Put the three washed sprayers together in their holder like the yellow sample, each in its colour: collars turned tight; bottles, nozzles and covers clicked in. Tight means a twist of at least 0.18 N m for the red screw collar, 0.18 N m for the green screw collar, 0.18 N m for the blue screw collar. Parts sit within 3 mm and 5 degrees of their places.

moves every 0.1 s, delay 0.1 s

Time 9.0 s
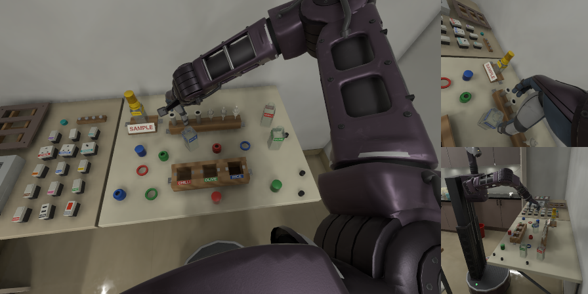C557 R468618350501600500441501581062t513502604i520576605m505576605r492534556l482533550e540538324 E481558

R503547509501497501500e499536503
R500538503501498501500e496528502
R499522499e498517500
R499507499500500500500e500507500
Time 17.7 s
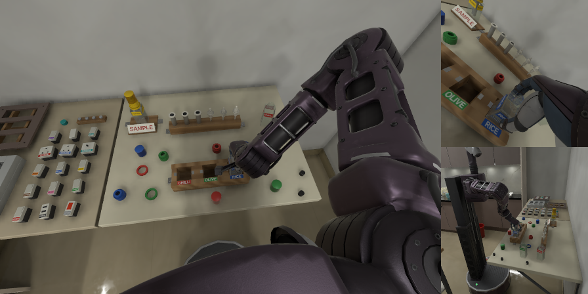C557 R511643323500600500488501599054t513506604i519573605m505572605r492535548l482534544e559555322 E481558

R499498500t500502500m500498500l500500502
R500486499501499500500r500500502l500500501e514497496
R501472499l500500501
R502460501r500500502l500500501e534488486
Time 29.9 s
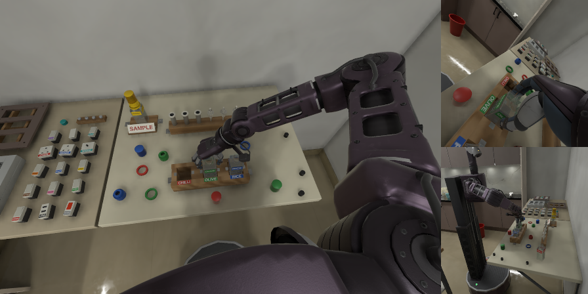C557 R490643321500600500401500488052t513508605i520572606m505572605r492536547l482535543e567562318 E481558

R499492499500501500500t500495500i500503500m500503500l500499503
R499477499500505500500t500497500r500498503l500500502
R503464503500513500500r500498503l500501503
R510457509500522500500
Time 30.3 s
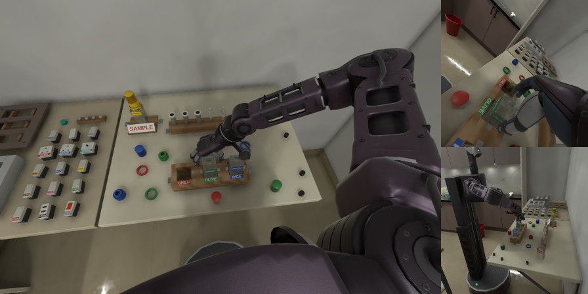C557 R490637321500600500400500492061t513502605i520576606m505576605r492534552l482533547e568560318 E481558

R520462520500529500500r500501503l501499503
R529477531500532500500
R536489539500533500500
R538496542500533500500
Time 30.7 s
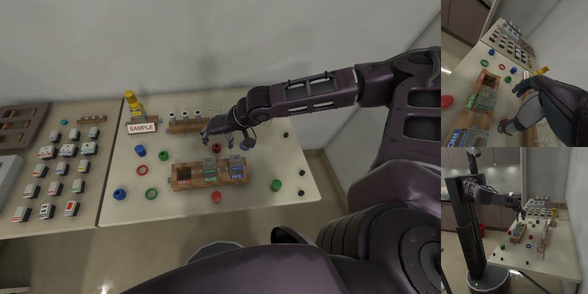C557 R501625333500600500407500537062t513502605i520577606m505576605r492534555l482533550e583556309 E481558

R538498542500532499500
R538499542500532499500e512500489
R538499542500532500500e511499490
R538498542501533500500e507501493
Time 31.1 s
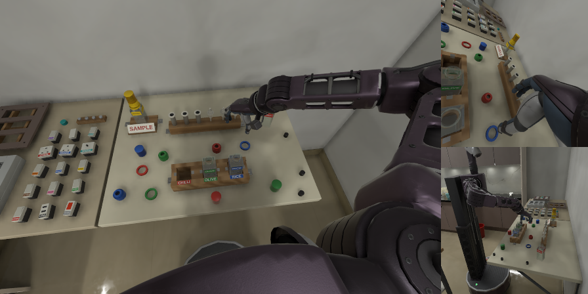C557 R515624348500600500428500570062t513502605i520577606m505576605r492534556l483532550e587557305 E481558

R538498542501533500500e503501497
R538499542500532499500
R538499542500532499500
R538499542500532499500
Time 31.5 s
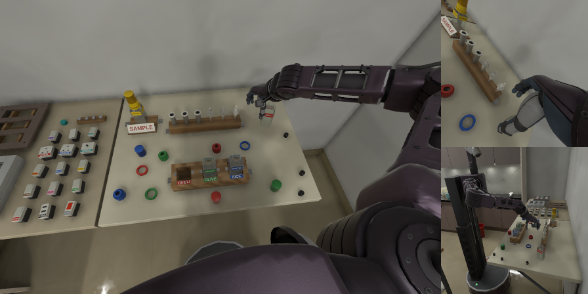C557 R533624367500600499472500596062t513502605i520577606m505576605r492534556l483532550e588557304 E481558

R537504541501532499500
R534512539501532500500
R525522529500527500500
R513530516500520499500
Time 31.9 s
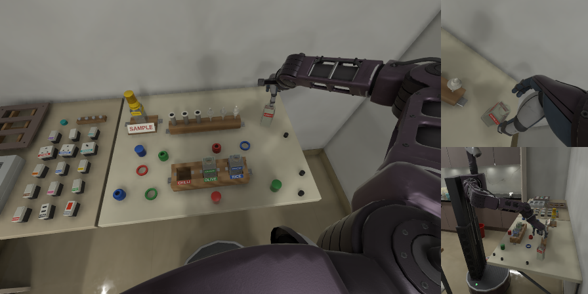C557 R546627381499600500510500599062t513502605i520577606m505576605r492534556l483532550e585559307 E481558

R504527505500511499500e486510509
R500515500501504499500
hold
hold
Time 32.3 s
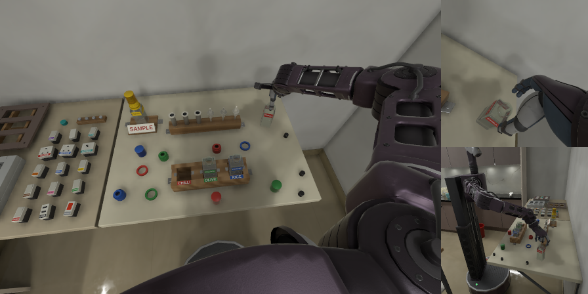C557 R549636384500600500525500597062t513502605i520577606m505576605r492534556l483532550e579563311 E481558

R499499498500500500500
R499502499t500504500i500496500m500495500
R499513499
R498525498t500504500i500496500m500495500
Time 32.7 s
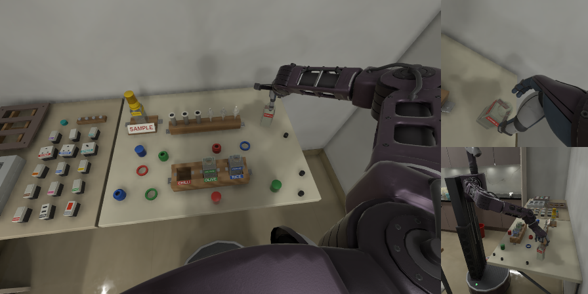C557 R548637384500600500525500597058t513504605i520575606m505574605r492534556l483532550e579563311 E481558

R498527498t500504500i500496500m500495500
R499521499t500504500i500496500m500495500
R500511499t500504500i500496500m500495500
Rt500504500i500495500m500495500
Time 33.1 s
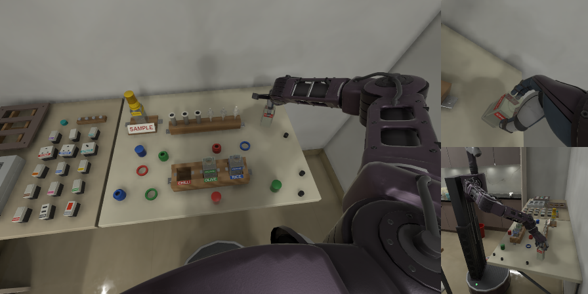C557 R548646384500600500525500597048t513508605i520570606m505568605r492534556l483532550e576568312 E481558

Rt500504500i500495500m501500500
R499499499t500504500i500495500m500501500
Rt500499500i500495500
Rt501512498i499494499m500492498r500500499l500500499
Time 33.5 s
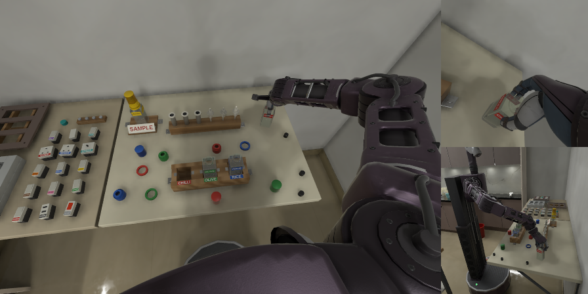C557 R548647384500600500525500597043t513511605i520565606m505567606r492534556l483532550e576569312 E481558

Rt502526494i499488497m500486496r500500497l500500498
Rt503536488i498483495m500482494
Rt503535489l501500498
Rt503536488i498481495m499482494r499500498l501500498
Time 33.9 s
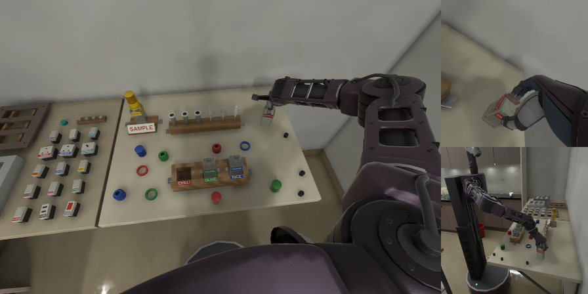C557 R548647384500600500525500597038t513514604i520564605m506564605r492534553l482533548e576569312 E481558

Rr499500498
R496493496500497500500r500500498l500500498
R491481491500492500500
R480473483500485500500r500500498l500500498
R468472473500479500500e515484492
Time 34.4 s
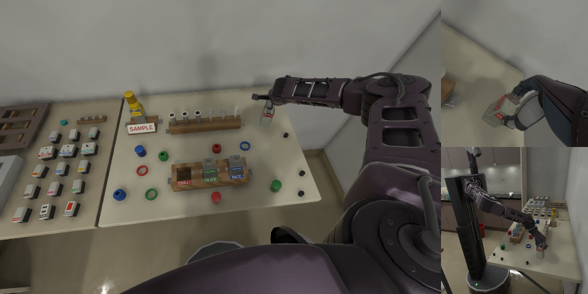C557 R546642382500600500517500598038t512513604i520564605m505564605r492534551l483533546e579566310 E481558

R460475466500476500500e513485493
R456477464500475500500t504535488r500501498l500501499e509487495
R456478463500474500500e505490497
R455477463499474500500
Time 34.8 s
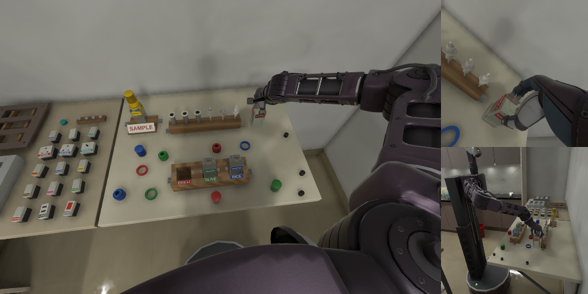C557 R532633371500600500489500599038t512513604i520564605m505564605r492534549l482533545e583561308 E481558

R456477463499474500500
R455477463499474501500
R455477463500474501500r500501499l500501499
R455476463500474500500e490487509
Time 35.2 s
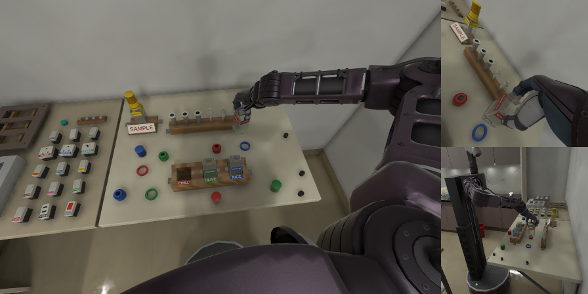C557 R515625357500600500455500589038t513513604i520564605m505564605r492535548l482534544e583558308 E481558

R455477463500474500500
R455477463499474500500
R455477463499474500500
R456478464499474500500e476483514
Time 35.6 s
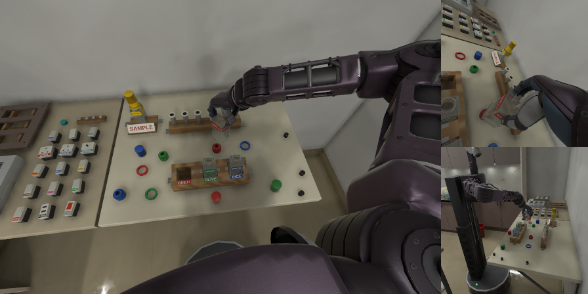C557 R495614341500600500423500564038t513514604i520564605m505564605r492535547l482535543e575552314 E481558

R455481463500474500500e471484515
R454487462500475500500e464488516
R455500463500475500500e461496516
R460517467499474501500
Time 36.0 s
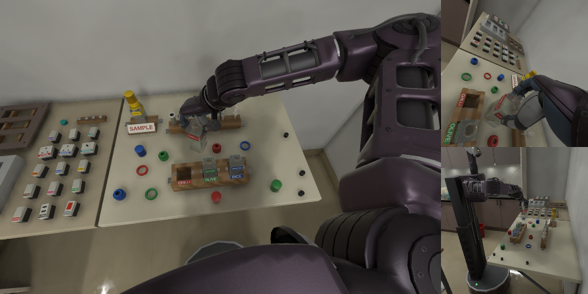C557 R479608328501600500407500537038t513514604i520564605m505564605r492535547l482535543e566547319 E481558

R472535476499475500500
R485546487500476500500
R494548495500480501500
R499541498500487501500
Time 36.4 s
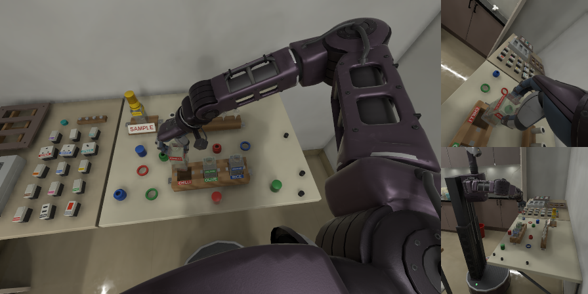C557 R467623318501600500400501499038t513514604i520564605m505564605r492535547l482535543e551555324 E481558

R500527499500493500500e493513501
R500513498e495503501
R499502499e500500500
Re500499500
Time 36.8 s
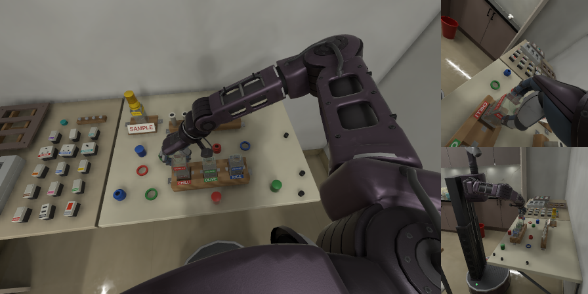C557 R467632318500600500401500489038t513514604i520564605m505564605r492535547l482535543e549558325 E481558

hold
hold
R500502500
R501508500
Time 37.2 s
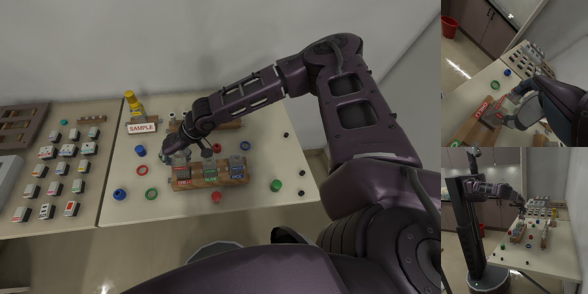C557 R467632318500600500401500489038t513514604i520564605m505564605r492535547l482535543e549558325 E481558

R501519500
R500527499
R500525499
R500517499
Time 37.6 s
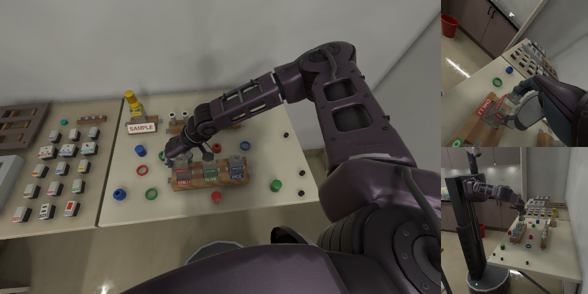C557 R467639319500600499401500489038t513514604i520564605m505564605r492535547l482535543e548562324 E481558

hold
R499502498
hold
hold
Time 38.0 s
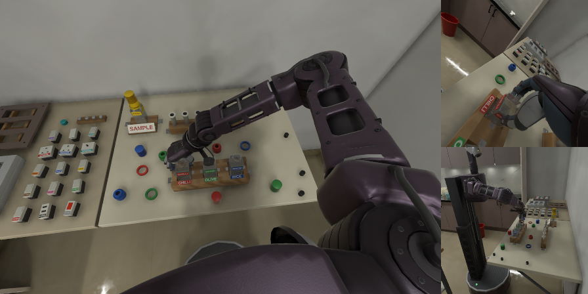C557 R467643319500600500401500489038t513514604i520564605m505564605r492535547l482535543e547565324 E481558

hold
Rt501519496i500490499m500491498
Rt500499500i500499500m500499500
Rt500498500i500502500m500502500
Rt500496500i499504500m500504500
Rt500492500i500509500m500509500r500500501l500500501
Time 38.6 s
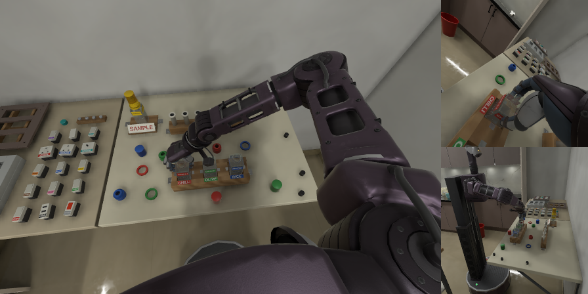C557 R467643319500600500401500489044t513510605i520566605m505567605r492535547l482535543e547565324 E481558

R500500500t500494500i500508500m500508500r500498503l501498502
Rt500497500i500504500m500504500r500499505l500499504
Rt500501500i500499500m500499500l500499503
R499495498r500500502
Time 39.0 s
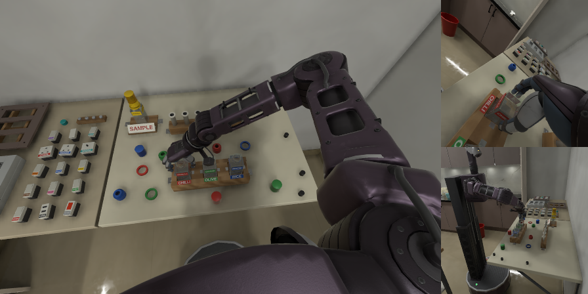C557 R467643319500600500401500489056t513505605i520573605m506573605r492534551l482533546e547565324 E481558

R499486498r500500502l500500501
R499478499l500500501
R500475499l500500501
R499481499r500500502l501500503e502485501
